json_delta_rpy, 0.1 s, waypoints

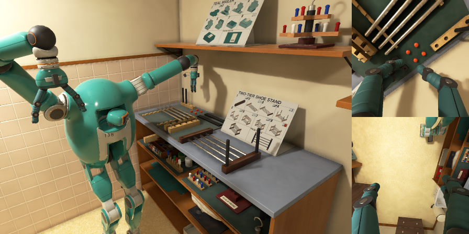R 400 -309 1252, 0 0 -100, -1 100 0, 126, tips 0 -75 146, 12 74 147, -12 74 147. L -5 778 1052, 0 -1 -100, -57 82 -1, 26, tips 0 22 146, 12 -21 147, -12 -21 147. Base. Camera 1180 -489 1485, -70 62 -36, 68 73 -4

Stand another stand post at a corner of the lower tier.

{"right": {"position": {"x": -0.2, "y": 0.3, "z": 0.5}, "rotation": {"roll": 0.1, "pitch": 0.1, "yaw": -0.6}}, "left": {"position": {"x": 0.1, "y": 0.6, "z": -0.5}, "rotation": {"roll": -0.2, "pitch": -0.2, "yaw": 0.0}, "thumb": {"thumb_x": 0.0, "thumb_y": 0.3, "thumb_z": -0.1}, "index": {"index_x": 0.0, "index_y": 0.1, "index_z": 0.1}, "middle": {"middle_x": 0.0, "middle_y": -0.3, "middle_z": -0.1}}, "base": {"forward": -103.2, "left": 48.6, "turn_left": -0.1}}
